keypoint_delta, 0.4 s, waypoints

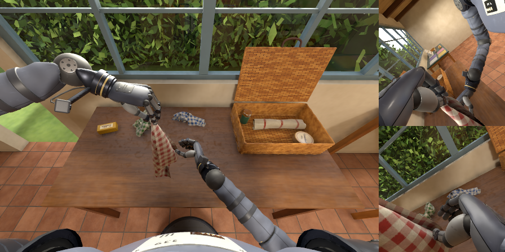R -45 582 332, -88 34 33, 35 -1 94, 28, tips 15 26 124, 21 69 125, 4 68 125, -12 69 121, -28 71 109. L -109 333 281, 34 94 -3, -93 34 9, 0, tips 13 -40 125, 20 -50 125, 4 -49 126, -13 -47 122, -28 -49 109. Base. Head 0 52. Camera 803, 0 79 62, 100 0 0

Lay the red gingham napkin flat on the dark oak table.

R488505505500501501501501501t500500500i500499500m500501500r500500500l500500500 L500500500t504480493i500511495m501506497r500500500l501499500 B500500500 E499500
